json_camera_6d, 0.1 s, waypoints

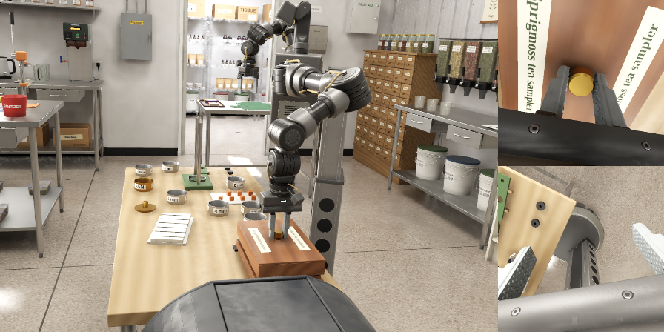R -7 -377 2290, -6 96 26, 62 -17 77, 110. L 83 191 1288, -6 96 26, -97 1 -23, 27. Base. Camera 625, 6 -96 -26
{"right": {"position": [-0.007, -0.377, 2.290], "rotation": [-0.784, -0.205, 0.586, 0.619, -0.173, 0.766], "gripper": 0.110}, "left": {"position": [0.083, 0.191, 1.288], "rotation": [0.220, 0.271, -0.937, -0.974, 0.006, -0.227], "gripper": 0.027}, "base": [0.000, 0.000, 0.000]}

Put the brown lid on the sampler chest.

{"right": {"position": [-0.007, -0.377, 2.291], "rotation": [-0.788, -0.201, 0.582, 0.614, -0.176, 0.770], "gripper": 0.110}, "left": {"position": [0.083, 0.193, 1.289], "rotation": [0.219, 0.270, -0.938, -0.974, 0.000, -0.227], "gripper": 0.017}, "base": [0.000, 0.000, 0.001]}
